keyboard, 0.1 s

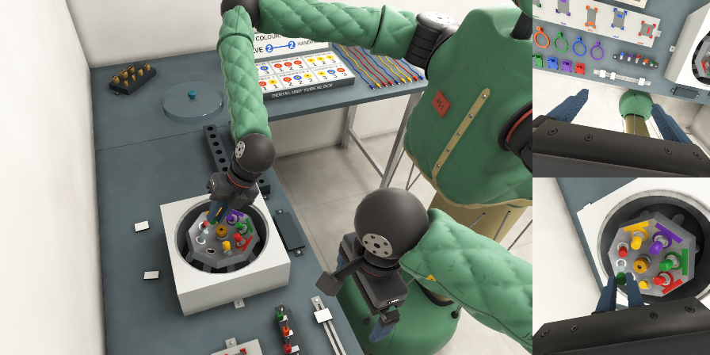R -110 765 591, -47 87 -17, 82 50 28, 17. L 161 597 294, 0 100 0, -31 0 95, 110. Base. Camera 947, 1 73 69, 100 -2 0

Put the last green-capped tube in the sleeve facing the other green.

R> a8 f14 s3 x3
